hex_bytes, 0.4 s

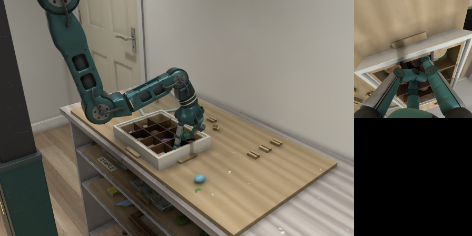R 10 634 1075, -23 97 3, -97 -23 11, 39, tips 0 25 126, 27 16 164, -24 14 164. Base. Camera 694, 0 45 90, 100 1 0

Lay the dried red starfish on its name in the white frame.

7FF8416D3800800800C0B80080D7EA7E87F27FE82C7E17FC800800800
